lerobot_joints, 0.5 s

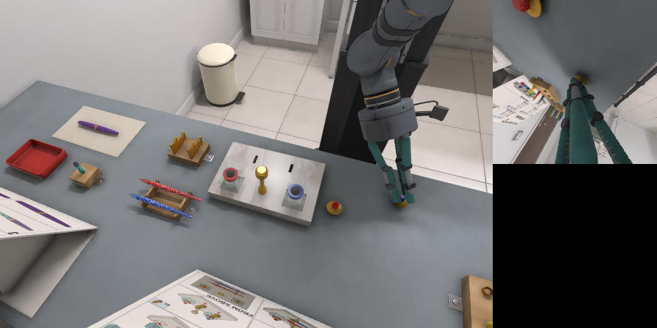R joints 73 -103 95 112 12 -82 107, 432 99 33, 48 48 -73, -52 -51 -68, 16. Torso joints 974. Camera 828 -68 571, -54 -27 -80, -37 93 -6
{"j1.pos": 72.6, "j2.pos": -102.5, "j3.pos": 94.9, "j4.pos": 111.6, "j5.pos": 12.3, "j6.pos": -81.7, "j7.pos": 106.7, "grip.pos": 12, "t1.pos": 974.5}

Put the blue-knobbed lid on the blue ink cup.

{"j1.pos": 75.3, "j2.pos": -103.3, "j3.pos": 89.9, "j4.pos": 117.1, "j5.pos": 13.5, "j6.pos": -82.4, "j7.pos": 107.5, "grip.pos": 0, "t1.pos": 974.5}
